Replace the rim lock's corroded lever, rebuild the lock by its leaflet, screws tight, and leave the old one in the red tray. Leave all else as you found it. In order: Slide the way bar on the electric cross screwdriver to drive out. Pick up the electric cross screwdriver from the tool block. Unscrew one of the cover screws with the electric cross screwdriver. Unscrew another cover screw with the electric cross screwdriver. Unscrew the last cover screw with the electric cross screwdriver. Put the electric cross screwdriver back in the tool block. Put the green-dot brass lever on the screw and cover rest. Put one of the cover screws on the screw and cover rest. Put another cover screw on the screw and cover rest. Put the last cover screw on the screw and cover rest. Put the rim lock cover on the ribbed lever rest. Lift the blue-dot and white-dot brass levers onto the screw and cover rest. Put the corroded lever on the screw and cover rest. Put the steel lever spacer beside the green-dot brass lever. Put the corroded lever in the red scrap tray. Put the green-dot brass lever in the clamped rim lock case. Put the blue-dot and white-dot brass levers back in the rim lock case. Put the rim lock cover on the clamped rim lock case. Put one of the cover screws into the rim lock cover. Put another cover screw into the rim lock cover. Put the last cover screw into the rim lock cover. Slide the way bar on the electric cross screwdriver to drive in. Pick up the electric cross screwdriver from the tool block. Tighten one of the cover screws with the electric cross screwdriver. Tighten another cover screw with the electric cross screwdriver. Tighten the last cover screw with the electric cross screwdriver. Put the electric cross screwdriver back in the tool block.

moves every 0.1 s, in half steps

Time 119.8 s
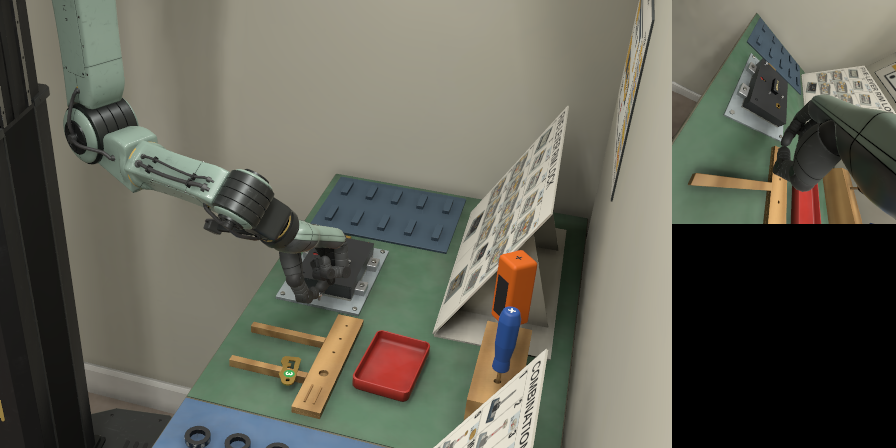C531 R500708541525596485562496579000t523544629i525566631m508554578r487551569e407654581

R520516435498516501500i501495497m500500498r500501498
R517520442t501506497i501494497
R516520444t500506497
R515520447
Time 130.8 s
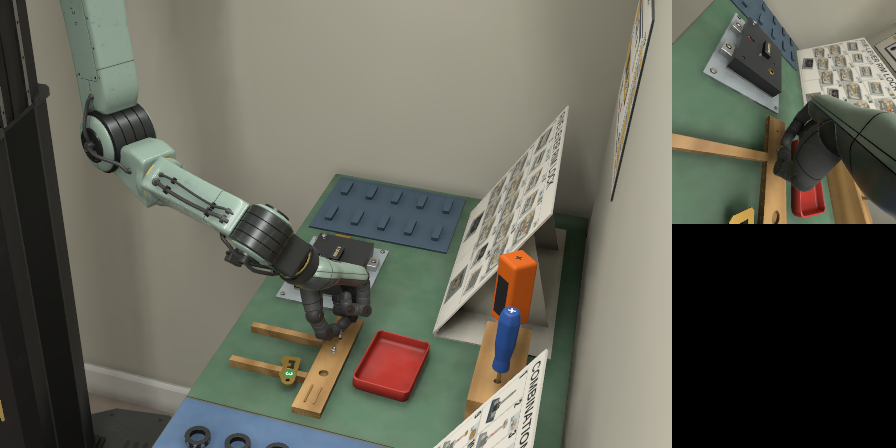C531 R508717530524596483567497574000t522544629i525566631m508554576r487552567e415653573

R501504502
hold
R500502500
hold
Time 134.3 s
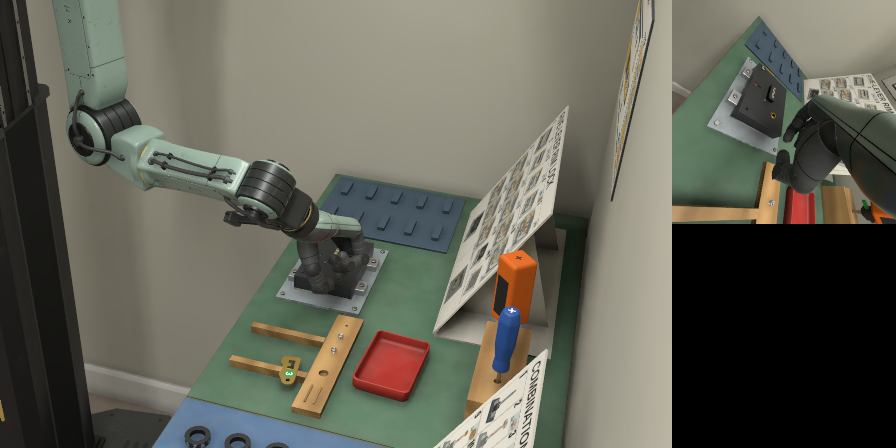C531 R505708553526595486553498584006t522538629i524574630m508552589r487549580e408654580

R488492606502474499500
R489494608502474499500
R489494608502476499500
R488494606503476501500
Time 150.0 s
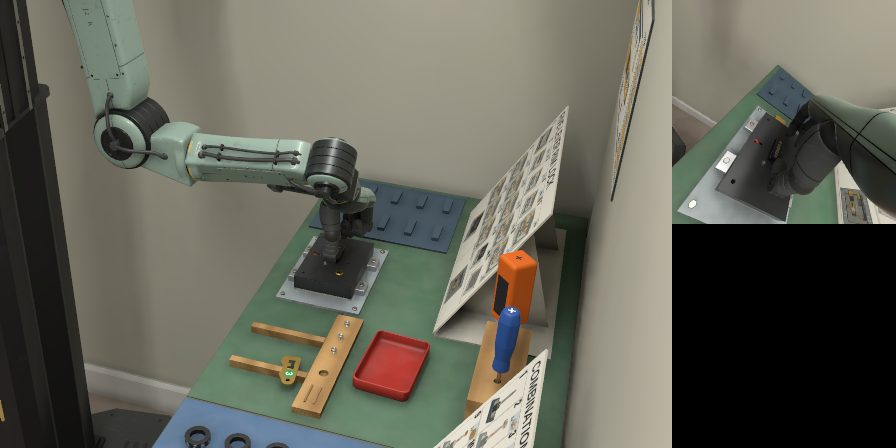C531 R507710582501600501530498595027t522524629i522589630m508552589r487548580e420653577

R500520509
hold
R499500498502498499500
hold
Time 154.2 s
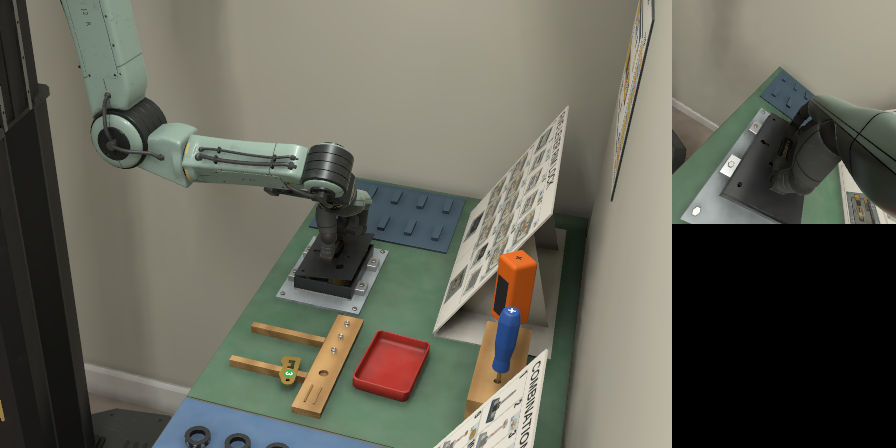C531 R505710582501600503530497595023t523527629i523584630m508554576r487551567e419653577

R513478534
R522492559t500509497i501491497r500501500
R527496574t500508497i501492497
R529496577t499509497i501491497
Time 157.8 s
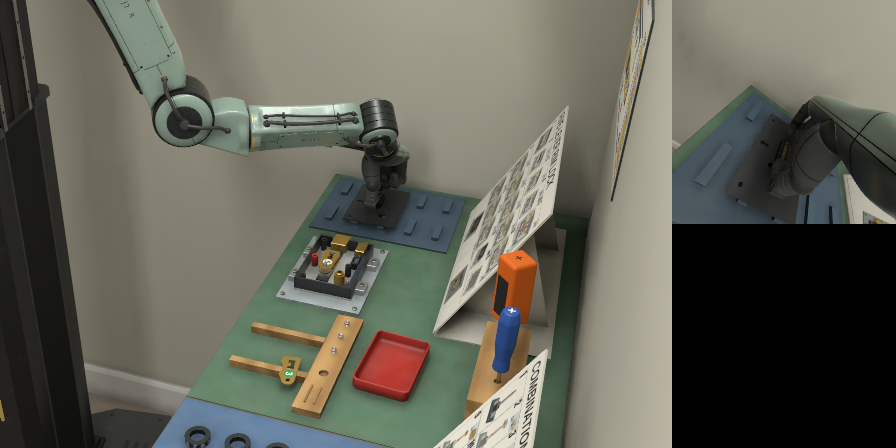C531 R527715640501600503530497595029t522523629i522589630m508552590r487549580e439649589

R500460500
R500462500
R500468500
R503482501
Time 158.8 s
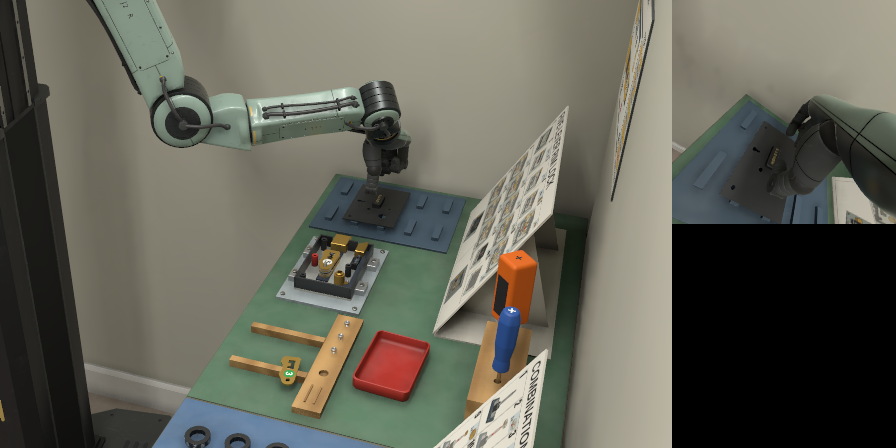C531 R527708640501600503530497595030t522523630i522591632m508552590r487549580e438649589

Rt500476518i497527517
Rt499470512i499529509
Rt499477504
Rt498489500
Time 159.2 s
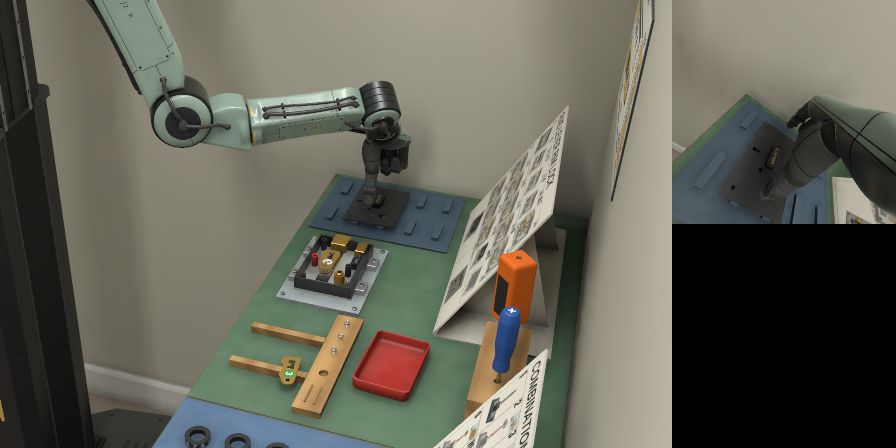C531 R527708640501600503530497595079t521491648i519624649m508552590r487549580e438649589

Rt498496499
hold
R498498496t499503501i500498501
R491496475t500507501i500495501
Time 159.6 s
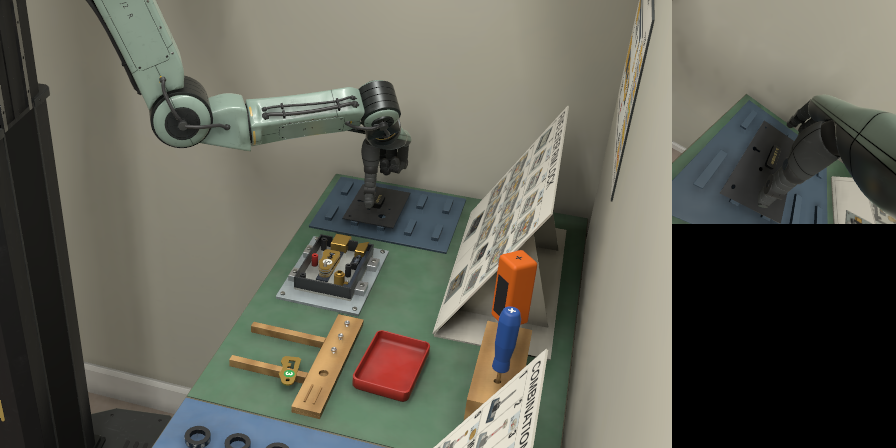C531 R527707639501600503530497595079t519489648i520623649m508552590r487549580e438649589

R481494451t500510501i500492501
R471490427t500511500i500491500
R464488410i500490500
R463490404t500505498i500490500
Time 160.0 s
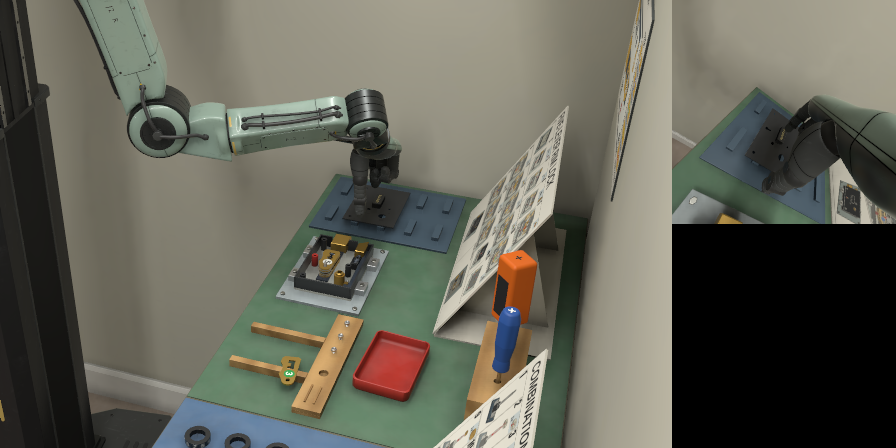C531 R520705623502600503530496595060t520502649i520610650m508552590r487549580e430651584

R463494404499500503500t500504499i500494500
R461498405500498504500t500505500i500495500
R460502406499498507500t500505500i500495500
R460504406499498507500t500504500
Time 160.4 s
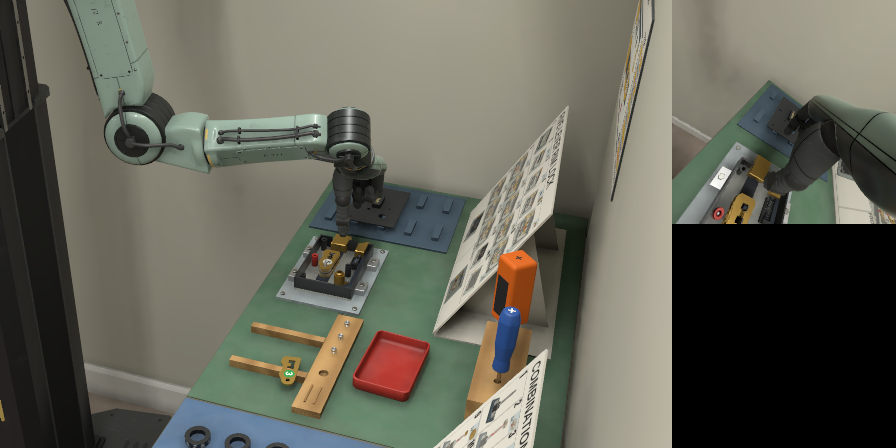C531 R511704602499600504529496595051t520507649i520602650m508552590r487549580e423653580

R461504405499498507500t500504500
R461506408t500502500i500497500
R462510416498498505500t500508500i500491500m500500498r500500498
R475522443t500502500i500501500m499500500r500499500
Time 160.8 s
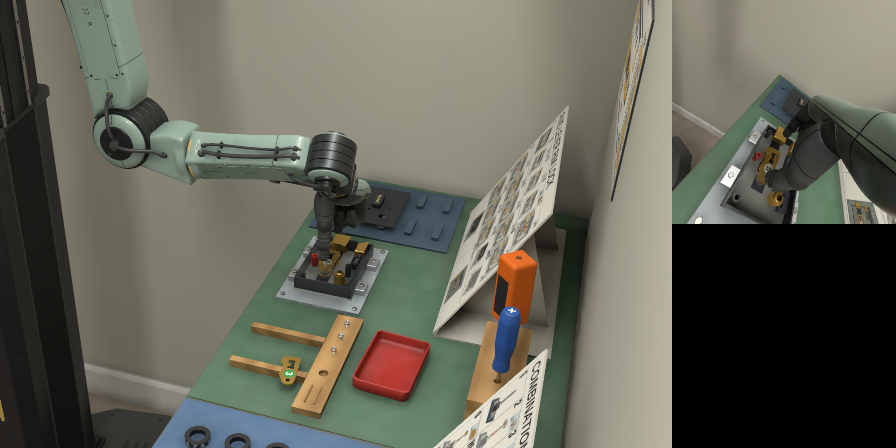C531 R503706583497600505529496596042t520513649i520595650m508552589r487549579e420653577

R490530472i500503500m500500501r500500501
R497522490499500503500m500500501
hold
hold
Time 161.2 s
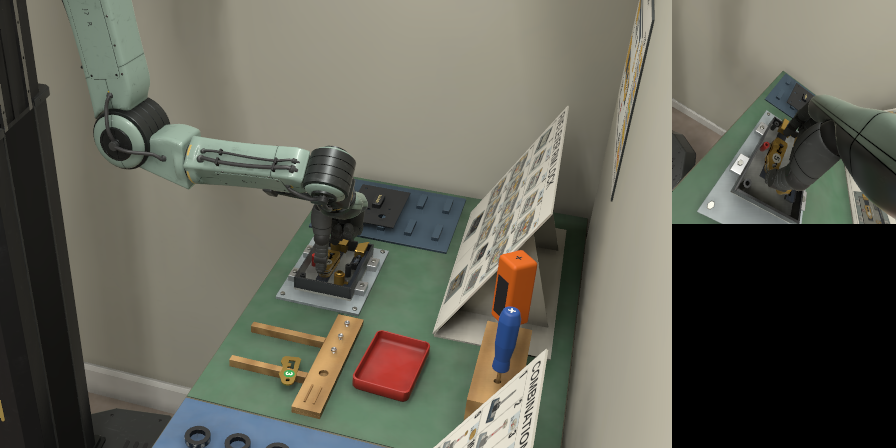C531 R502710581495600505528497596045t520512649i520600650m508552590r487549580e420653577

R500500500
hold
hold
R500512500
R500520500
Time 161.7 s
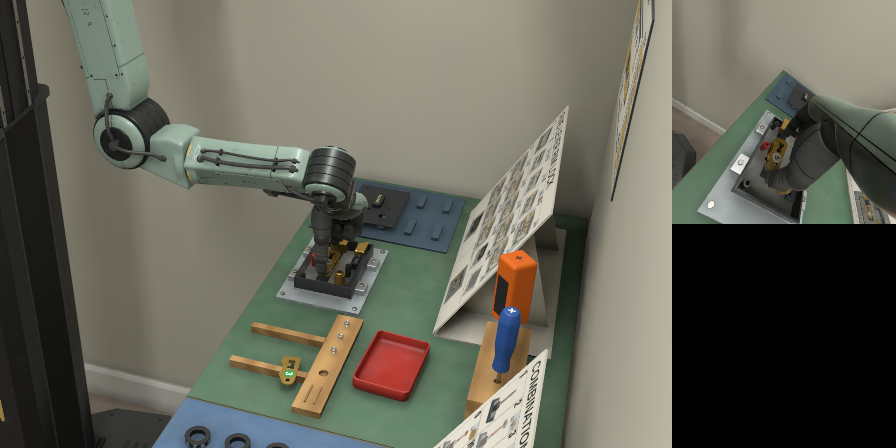C531 R502711581495600505528497596045t520512649i520600650m508552590r487549580e420653577

R500520500
R500516500498500501500
hold
hold
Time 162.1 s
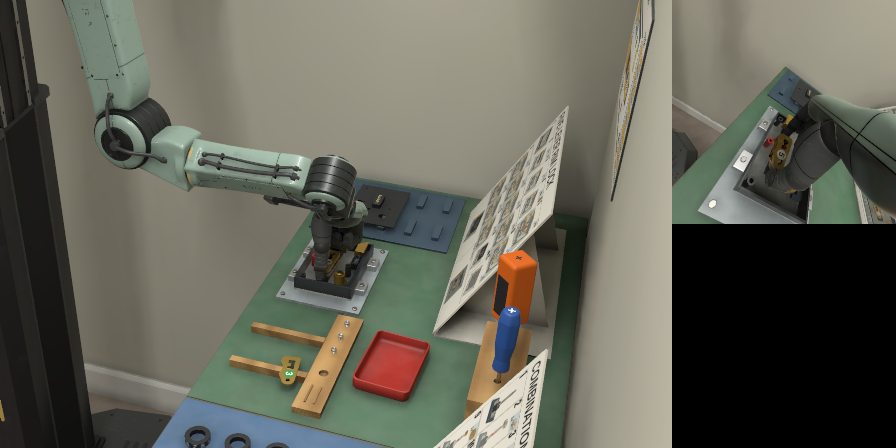C531 R502714581495600504529498596045t520512649i520600650m508552590r487549580e421653577

Rt500502500i500498500
Rt500505500i500495500
Rt500505500
Rt500505500i500495500
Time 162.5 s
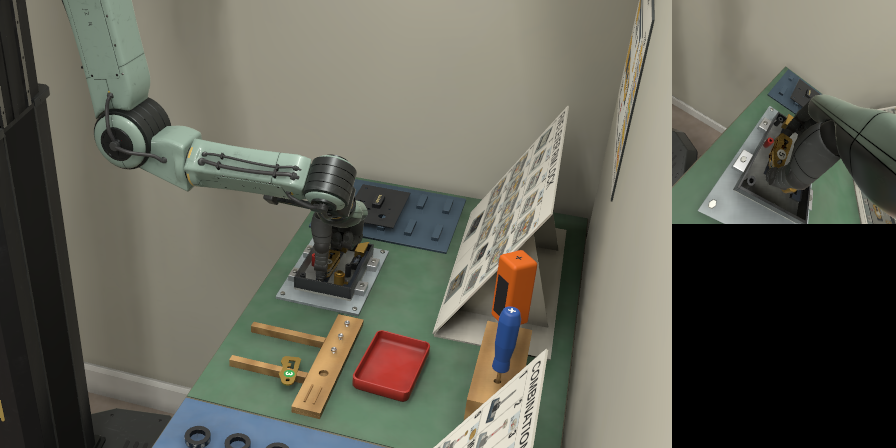C531 R502714581495600504529498596040t520515649i520596650m508552590r487549580e421653577

Rt500501500i500499500
Rt500504500i500496500m500500498r500500498
Ri500495500m500499496r500500496
Rt500506500
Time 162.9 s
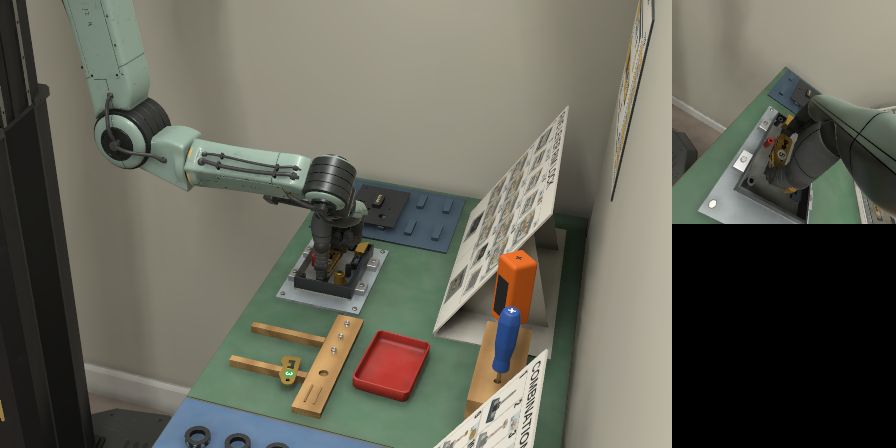C531 R502714581495600504529498596038t520516649i519595650m508552587r487549577e421653577

Ri500495500m500500496r500500496
Rm500500496r500500497
Rm500500496r500500497
Ri501495499m500501497r500501497
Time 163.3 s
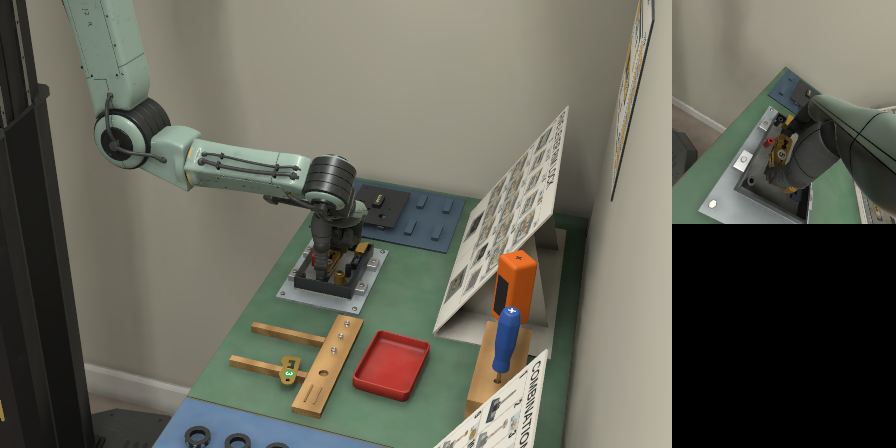C531 R502714581495600504529498596038t520516649i519595650m508552582r487549573e421653577

R500494500
R500486500
R502482499
R499480498
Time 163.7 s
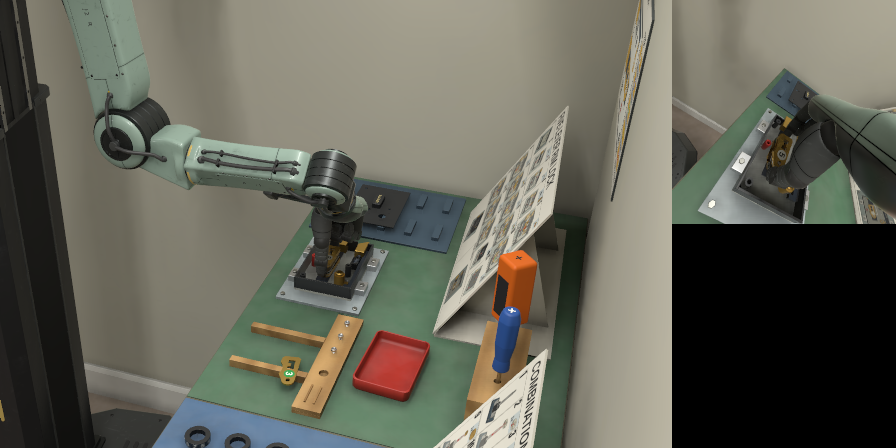C531 R502711581495600504529498596039t520516649i520595650m508553581r487550571e421653577

R497476495500502500500
R493474488
R482480471500506500500
R472488451500510500500
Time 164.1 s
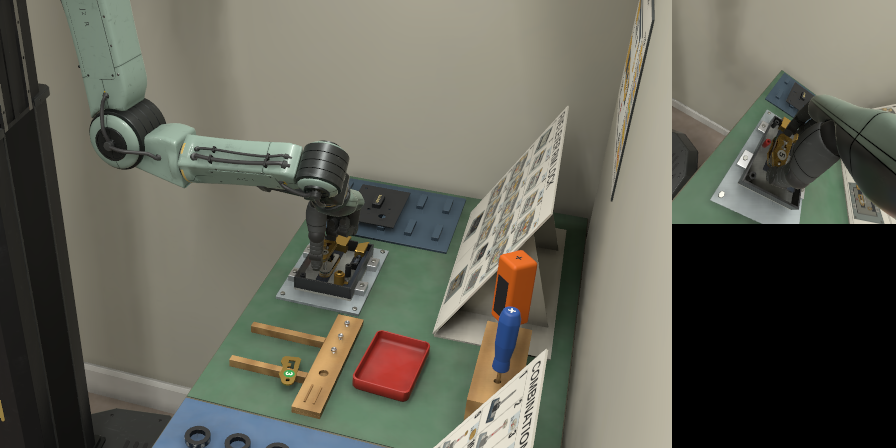C531 R499707576495600504532497595039t519516649i520595650m508553581r487550571e419653577

R466496436500514500500
R461502426499516503500
R459502422499518503500
R458502420498518501500
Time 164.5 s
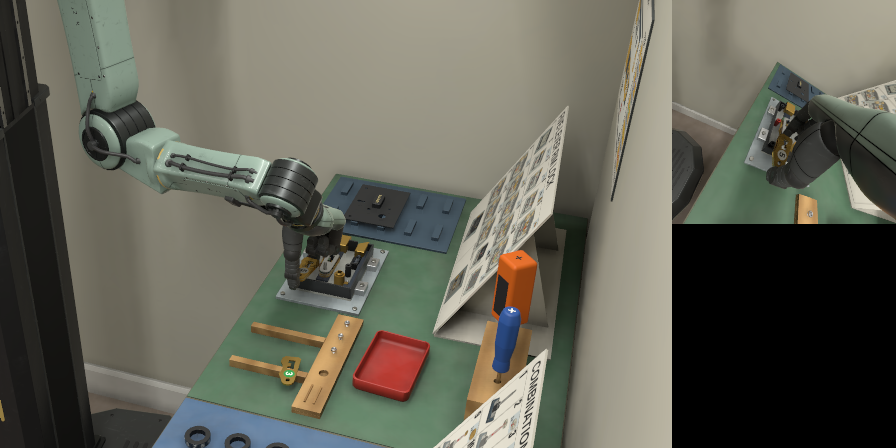C531 R491707560496600505544497590039t519516649i520595650m508553581r487550571e415654576

R458504420498518501500
R458504420498518501500
R458504420498518501500
R458504420499518503500
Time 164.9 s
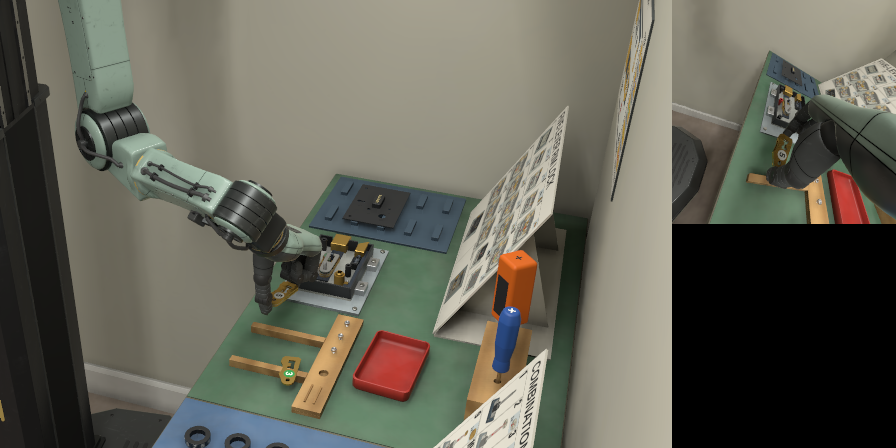C531 R482707542497600506556497583039t519516649i520595650m508553581r487550571e413654575

R459504422499518503500
R459504422498518501500
R459508422496516502500
R461514426497516504500
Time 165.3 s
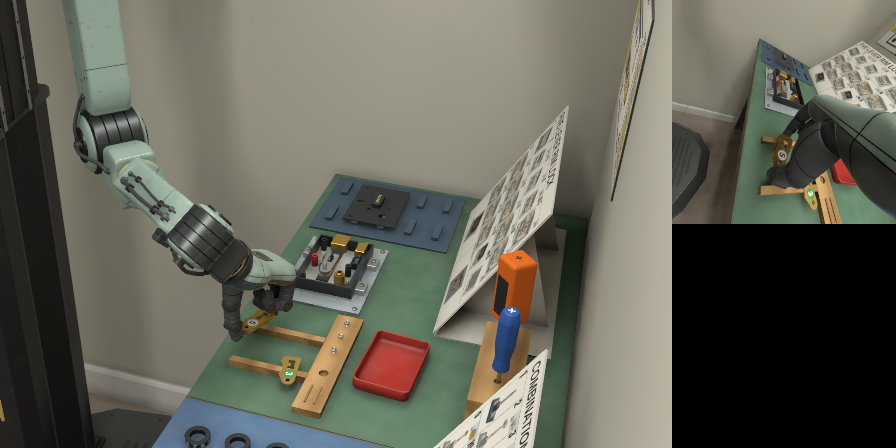C531 R474708528498600506566497575039t519516649i520595650m508553581r487550571e413653570

R471520441499512503500
R479524457498510501500
R483526468498508501500
R488524477
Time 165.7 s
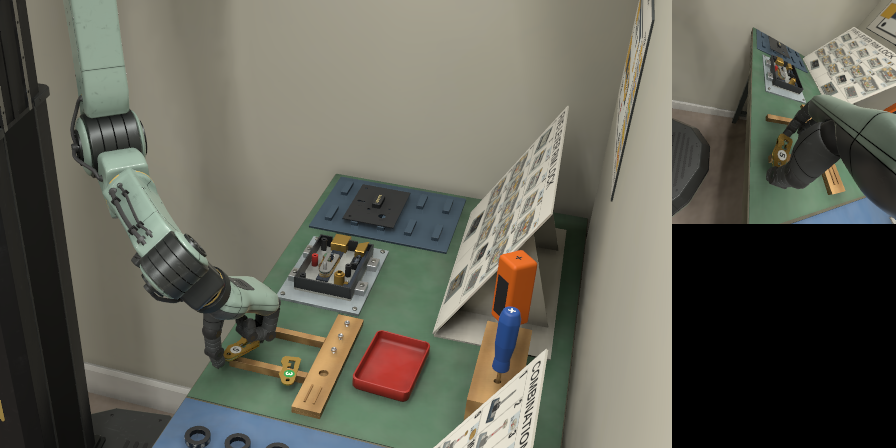C531 R468714516498600507572497569039t519516649i520595650m508553581r487550571e414653565

R493514488498502501500
R497504495
hold
hold
hold
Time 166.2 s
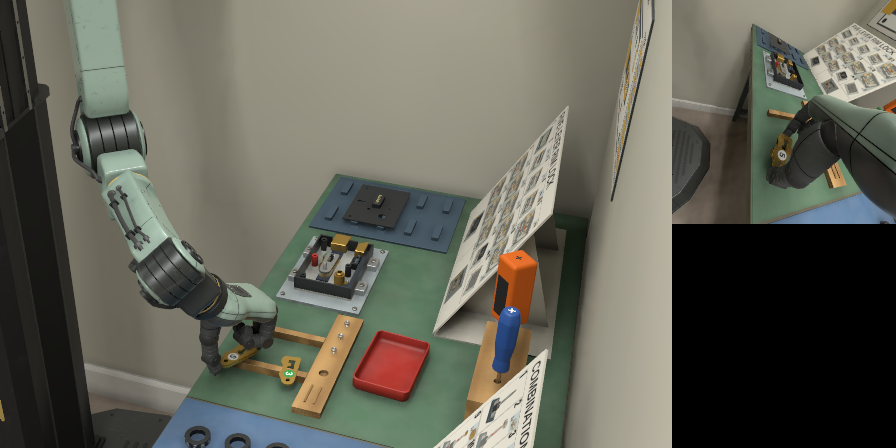C531 R467716515497600506572498569039t519516649i520595650m508553581r487550571e414652564

R501502502498502501500
R503504501498504501500
R501506502499504503500
R501506502501504502500t500504499i500496500
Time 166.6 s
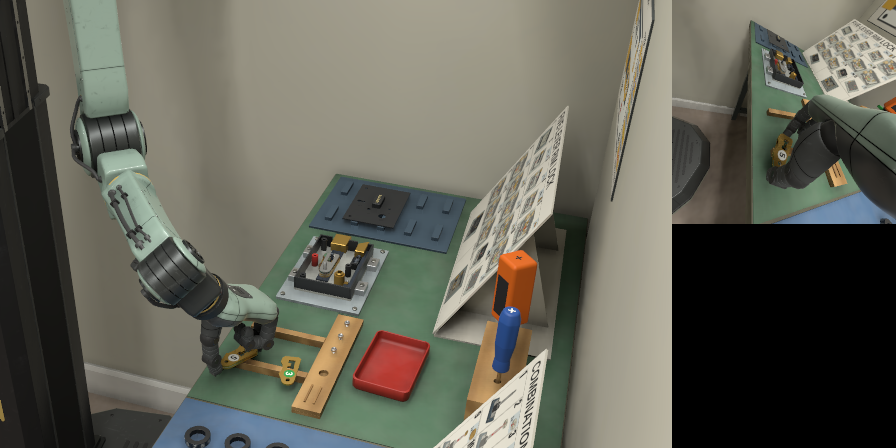C531 R467716515496600506574499567039t519516649i520595650m508553581r487550571e414653565

Rt500501500i500499500
Rt500499500i500501500
hold
Rt500499500i500501500
Rt500499500i500501500
Rt500497500i500503500
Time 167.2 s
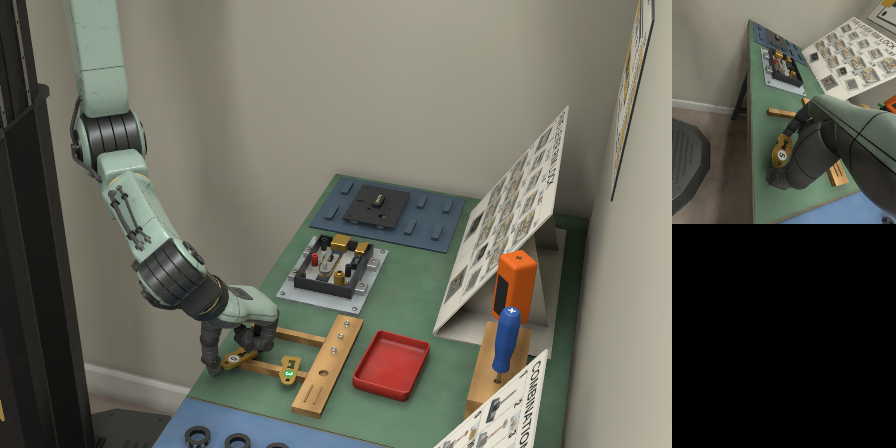C531 R468717515496600506575499567043t519513649i519597650m508553581r487550571e414653565

hold
Ri500503500m500500503r500499503
Rm500500506r500499506
Rm500500506r500499506
Rm500500505r500500504
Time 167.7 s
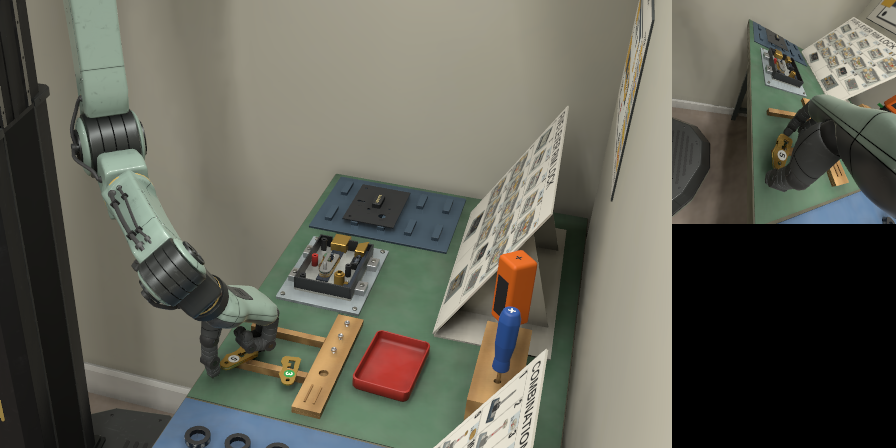C531 R468717515496600506575499567046t519512649i519600650m508553586r487548577e414653565

Rr500500502
Rm500500502r500500502
hold
R500498500
R500488500
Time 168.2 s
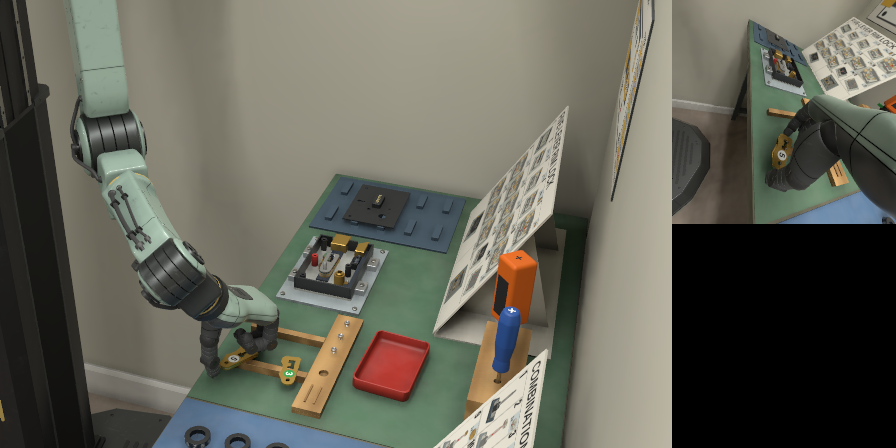C531 R467717515496600506575499567046t519512649i519600650m508553589r487548580e414653565

R501476502
R507456512500498500500
R515444528500494500500
R530462557500486500500
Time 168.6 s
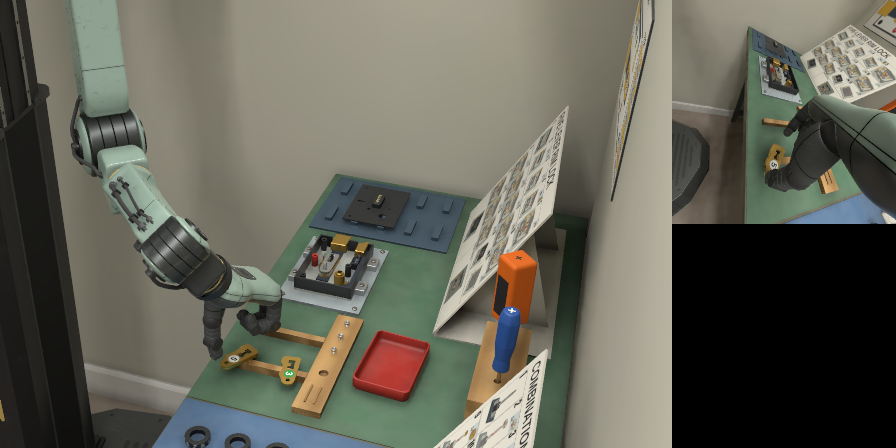C531 R469708518496600505573499568046t519512649i519600650m508553589r487548580e414653567

R544486583500480500500
R549498594502478499500
R550500596504476498500
R550500596504476498500
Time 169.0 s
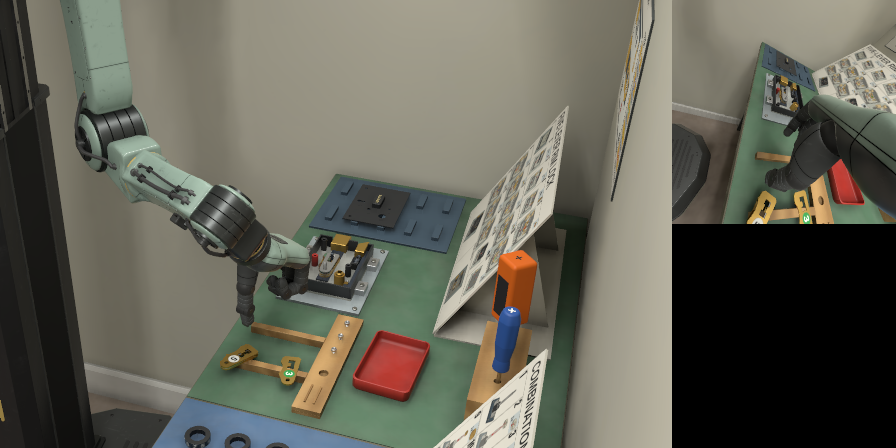C531 R479706538495600505561499579046t519512649i519600650m508553589r487548580e413654573

R550500596504478498500
R550500596503478496500
R550498596503478496500
R550498596504476498500
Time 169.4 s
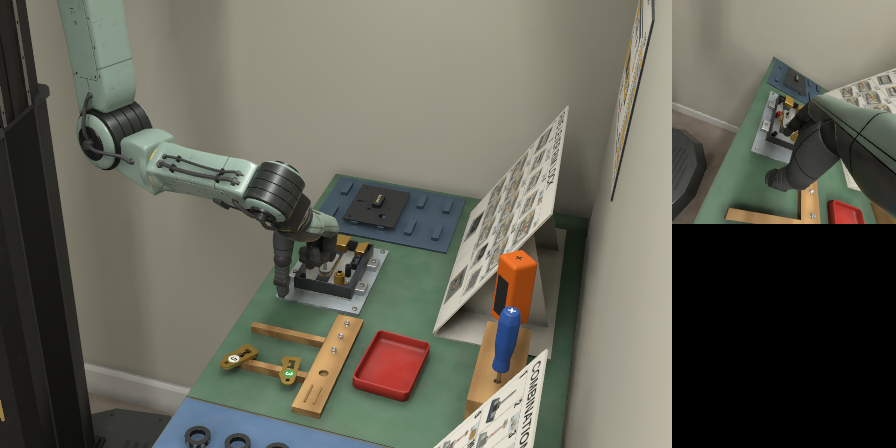C531 R490706558495600504546498589046t519512649i519600650m508553589r487548580e414654576

R550500596504476498500
R548504592503478496500
R544508583504482498500
R528522553504488498500
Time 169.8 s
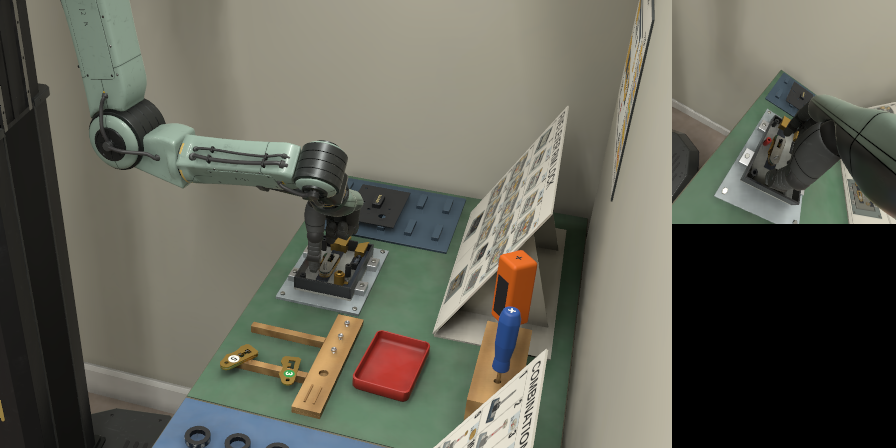C531 R501706578495600504531498595046t519512649i519600650m508553589r487548580e420653576

R511534521
R503524505
R500508500
hold
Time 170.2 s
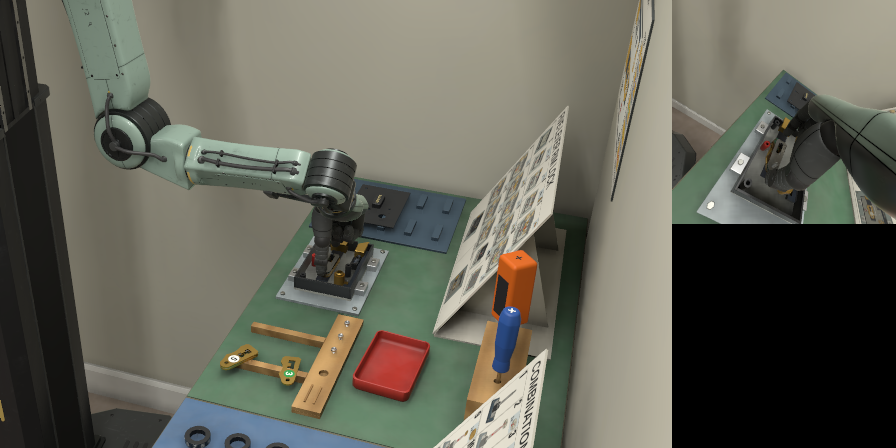C531 R502711581495600505529496596046t519512649i519600650m508553589r487548580e421653576

hold
hold
R500510500500498500500
R500520500
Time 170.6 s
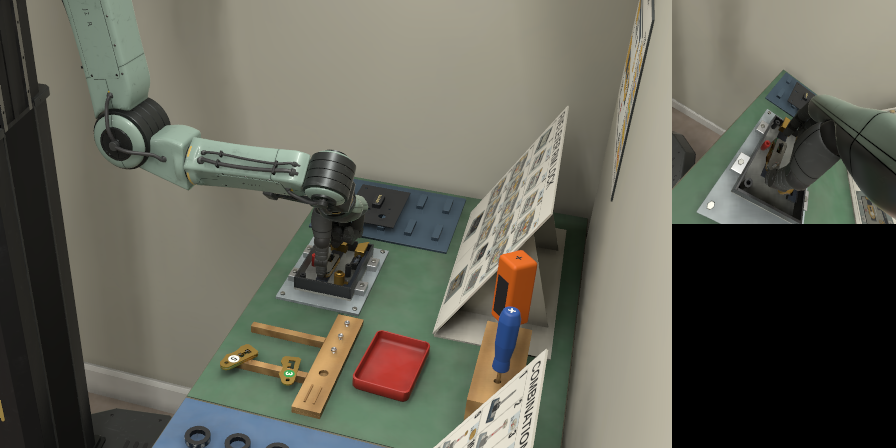C531 R502711581495600505529496596046t519512649i519600650m508553589r487548580e421653576

R500520500
R500514500
hold
R500502500
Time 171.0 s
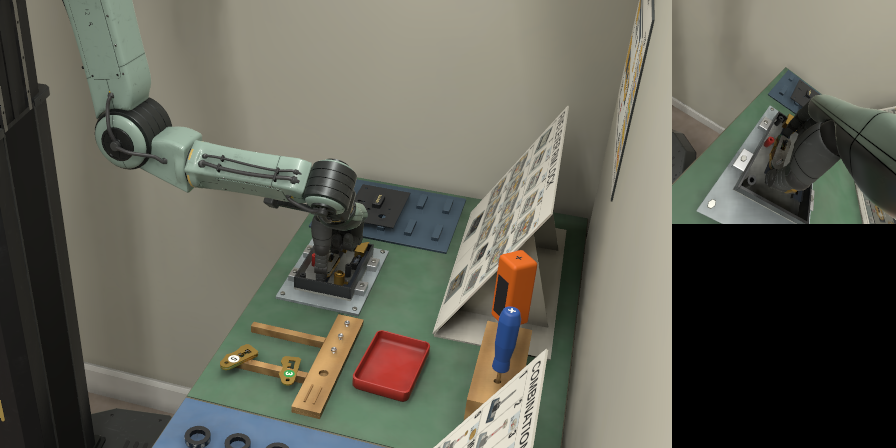C531 R502715581495600505528496596046t519512649i519600650m508553589r487548580e421653576

hold
Rt500503500i500496500
Rt500505500i500494500
hold
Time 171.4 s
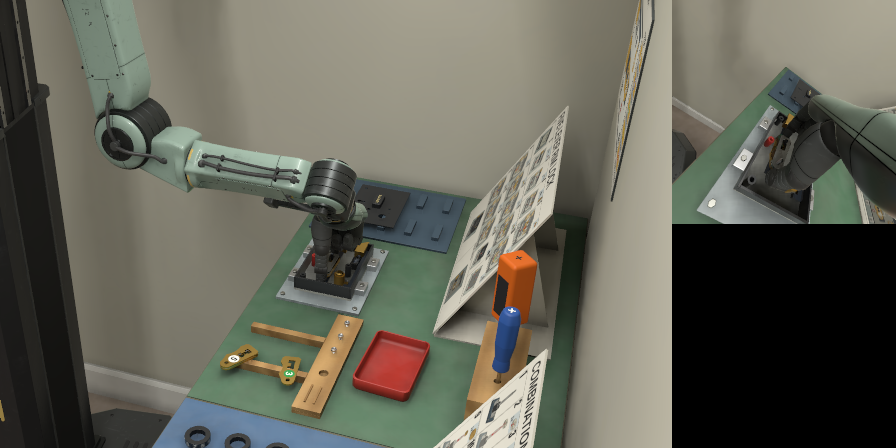C531 R502715581495600505528496596042t519513649i519596650m508553589r487548580e421653576

Ri500495500
Rt500505500i500500501
hold
Rt500501500i500499500
Rt500503500i500494499m500500498r500500498
Rt501504500i501493499m500500496r500500496
Rt501505499
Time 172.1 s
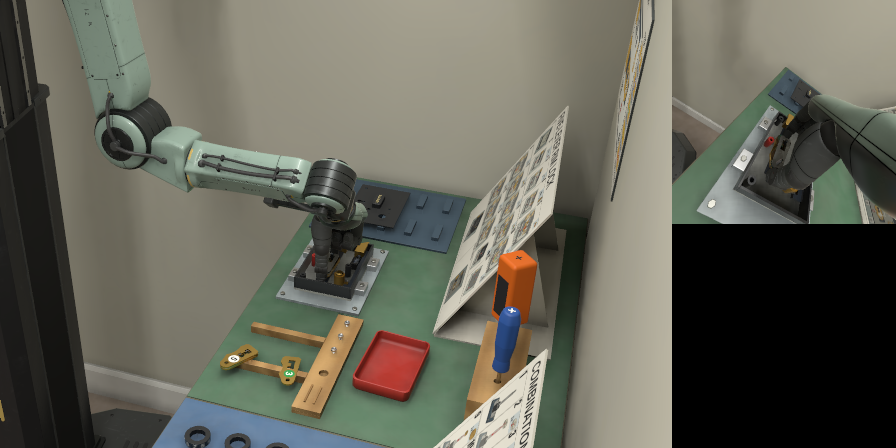C531 R502715581495600505528496596040t519514649i519594650m508553587r487548578e421653576

Rm500500496r500500496
Rt500506500m500500496r500500497
Rm500500496r500501497
hold
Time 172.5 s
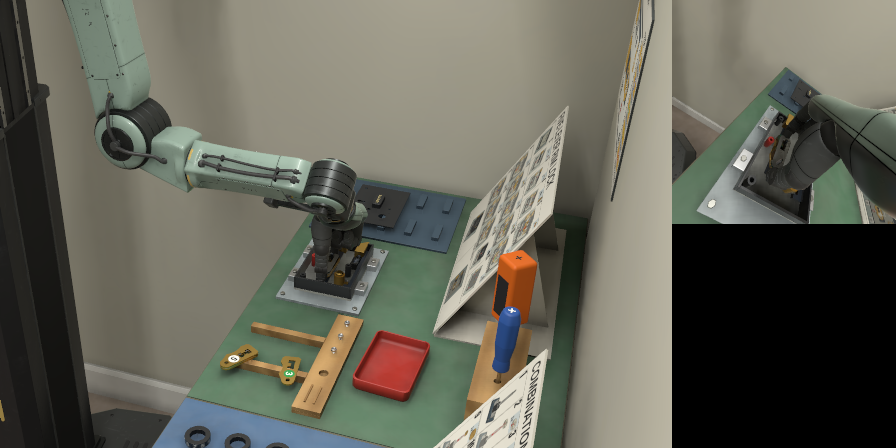C531 R502715581495600505528496596039t520515649i520594650m508553582r487549573e421653576

hold
R500494500m500500499r500501499
R500486500
R500482500
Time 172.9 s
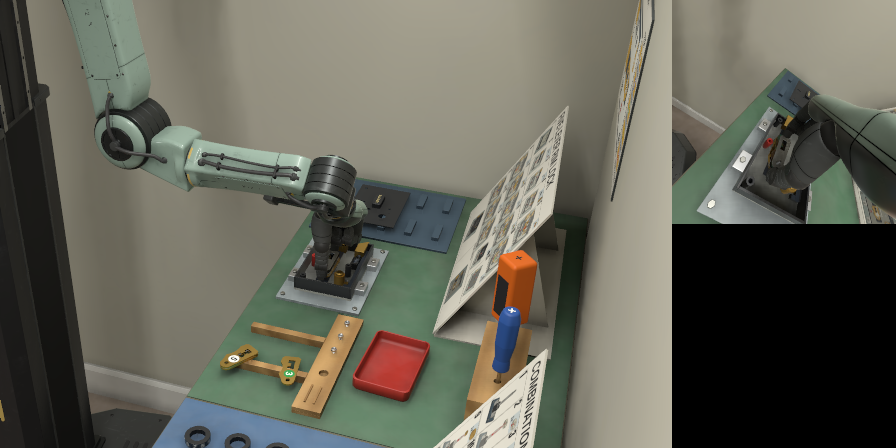C531 R502714581495600505528496596039t519515649i520594650m508553581r487550572e421653576

R500482500
R502480499
R500480496
R497476486500506500500
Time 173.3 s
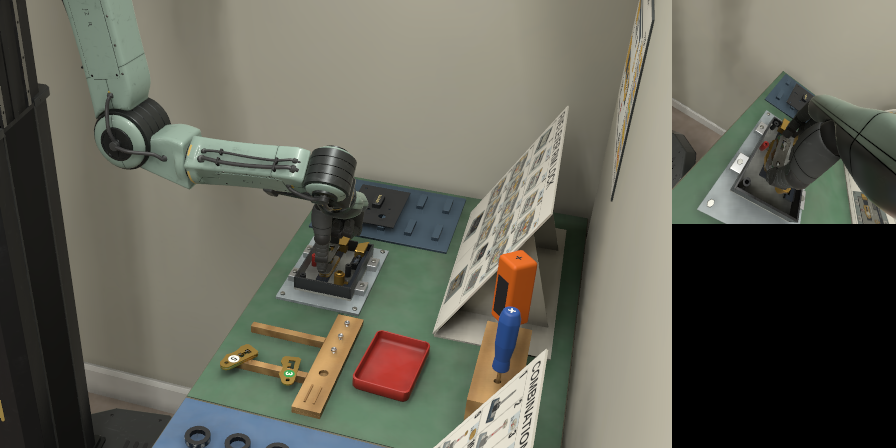C531 R502710581495600505528496596039t519515649i520594650m508553580r487550572e421653576

R494474471498512501500
R488486447498518501500
R483498425500524500500
R480504415500526500500
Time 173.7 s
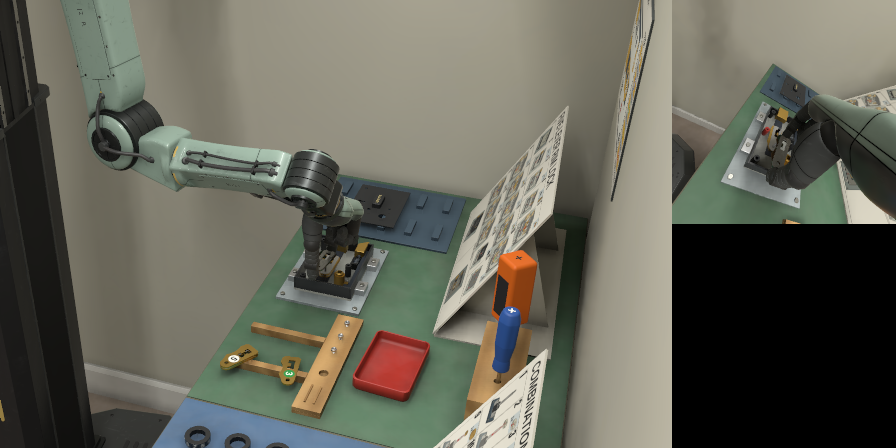C531 R500706570496600506541496591039t519515649i520594650m508553580r487550572e418653576

R481504413500528500500
R481506413498528501500
R481506413498528501500
R481506413498528501500
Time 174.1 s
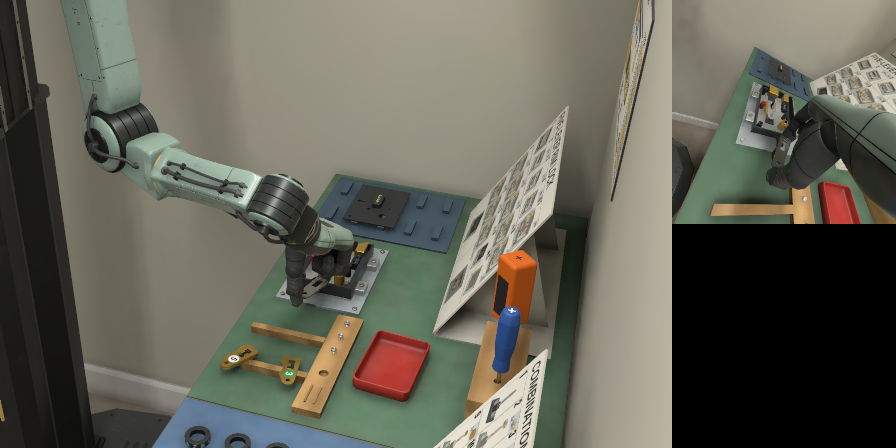C531 R495708548498600507561496579039t519515649i520594650m508553580r487550572e417653573

R480510415498526501500
R483520430498522501500
R489528445496518502500
R491530462496512502500t502505500i500495500r500500499
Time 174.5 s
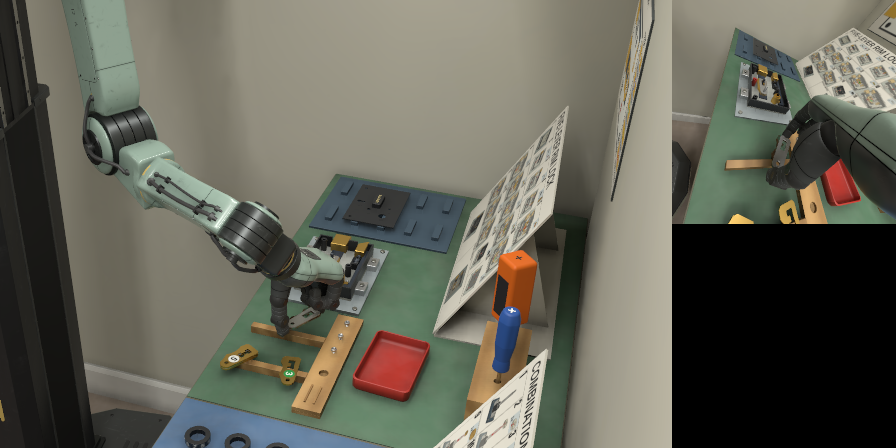C531 R492712534498600507573496568039t519515649i520594650m508553580r487550572e417653570

R494528476498508501500
R498518488
hold
hold
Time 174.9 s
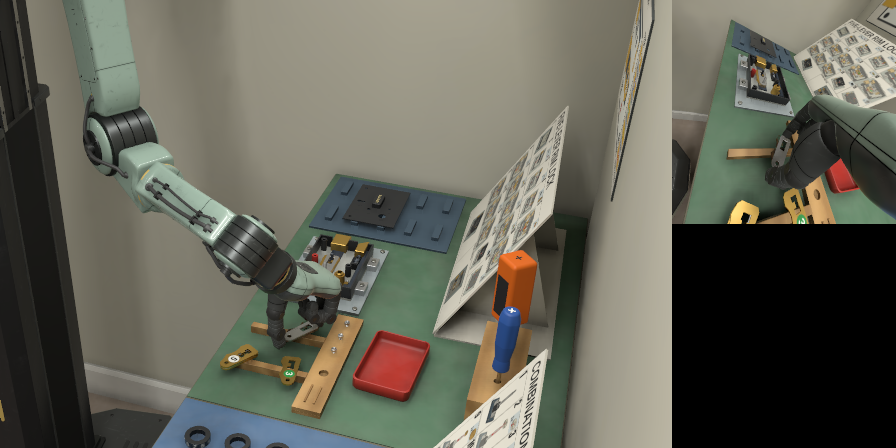C531 R491715531498600507575497566039t521515649i519594650m508553580r487550571e417653568

Rt499505499
hold
hold
R500502500
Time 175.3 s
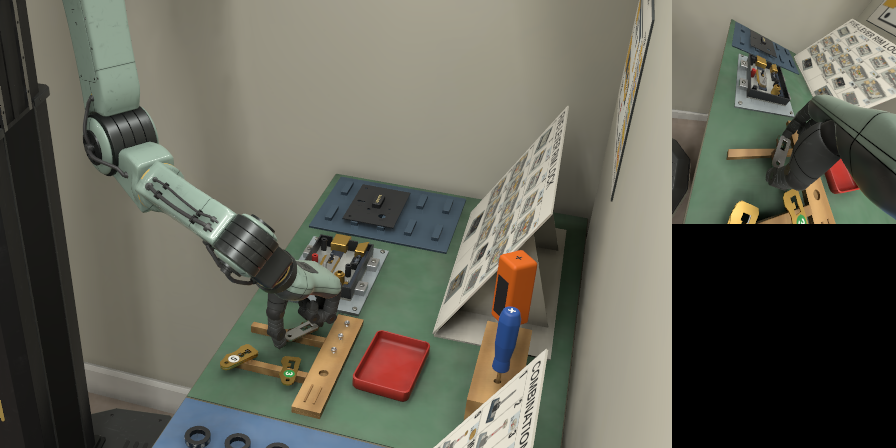C531 R491715531498600507575497566039t520515648i519594650m508553580r487550571e417653569

R500504500503500501500
R502506499504498503500
R502506499504498503500t500504500i500496499
R502504499t500501500i500499500
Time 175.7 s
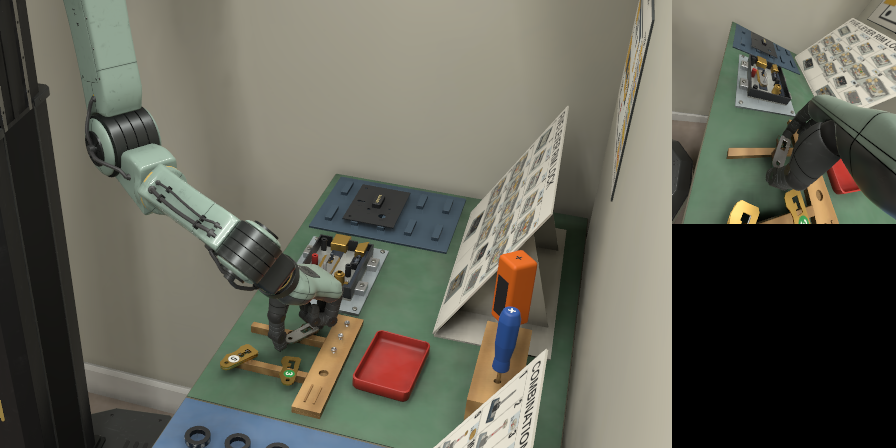C531 R491717531497600509574496567040t520514648i519594650m508553580r487550571e419652567

Rt500499500i500501500
hold
Rt500499500i500501500
Rt500499500i500501500
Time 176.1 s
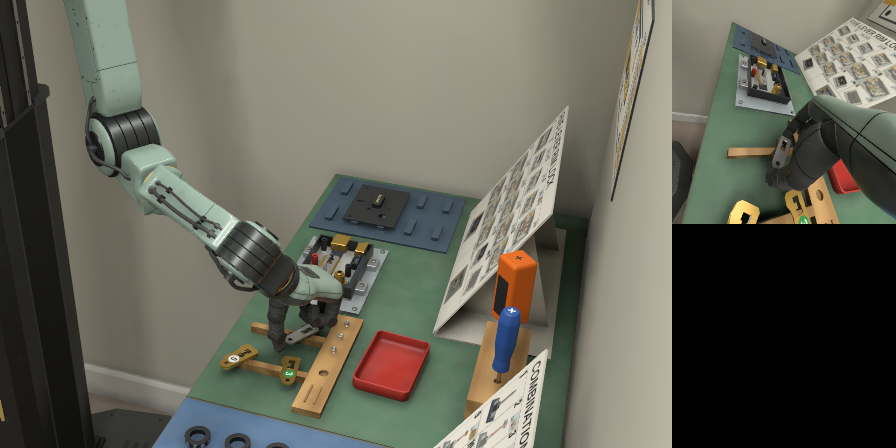C531 R491717531497600509574496567042t520513648i519595650m508553580r487550571e419652567

Rt500497500i500503500
Rt500496500i500503500
Rt500498500i500504500m500500503r500499503
Rt500501500m500500506r500499506
Rm500500507r500499506
Rm500500505r500499505
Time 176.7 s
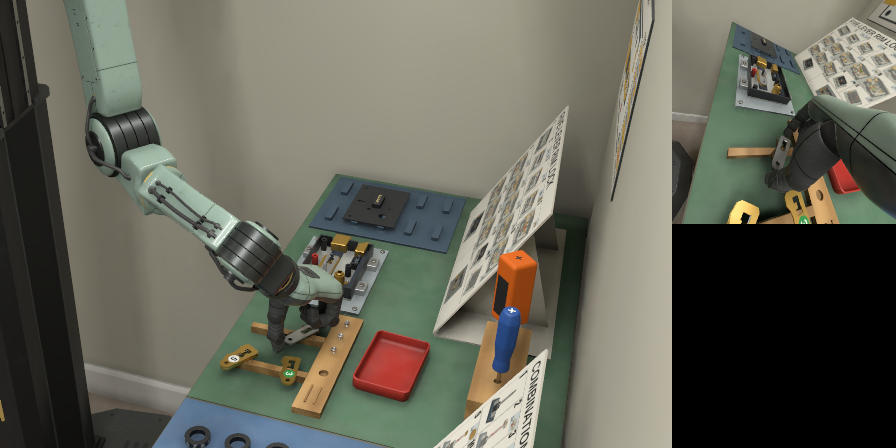C531 R492717531497600509574496567046t520511649i519600650m508553586r487549576e419652567

Rm500500503
Rr500500502
hold
R500498500
R500490500
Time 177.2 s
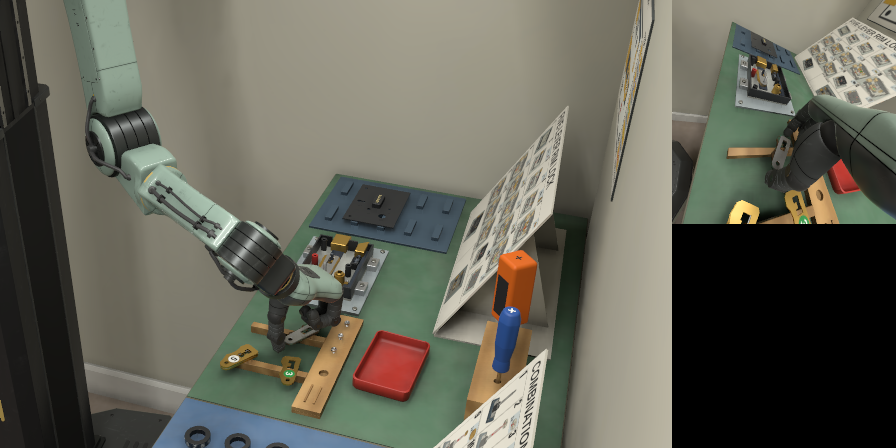C531 R492717531497600509574496567046t520511649i519600650m508553589r487549580e419652567

R500480500
R498472501
R498468501
R500478500
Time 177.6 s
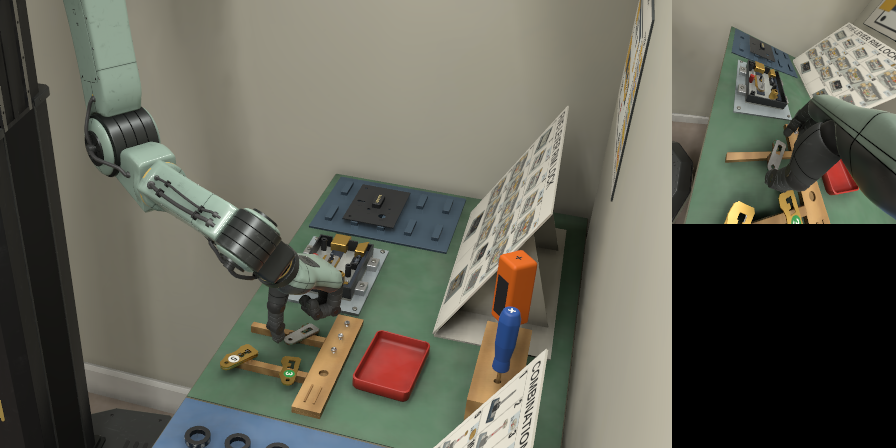C531 R491711531497600509574496567046t520511649i519600650m508553589r487549580e418652567

hold
hold
hold
Ri500501500
Rt500495501i500507501
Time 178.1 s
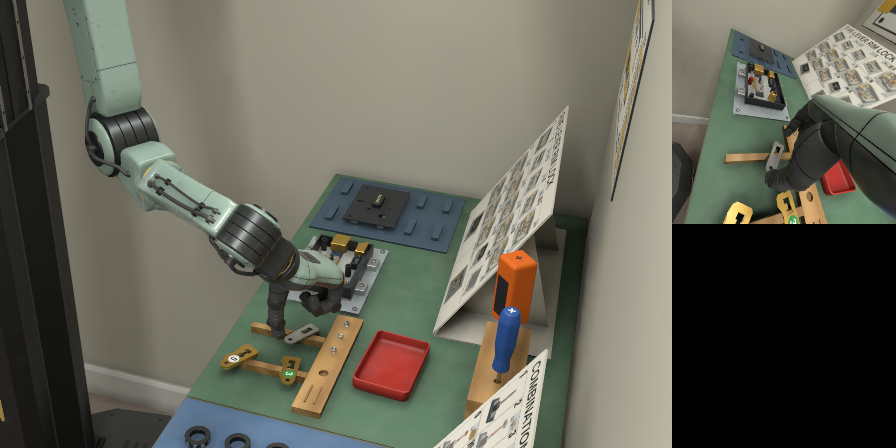C531 R491710531497600509574496567046t520511649i519600650m508553589r487549580e418652567

Rt499486501i500516500
Rt500482500i501517499
Rt500482498i501515498
Ri500509498
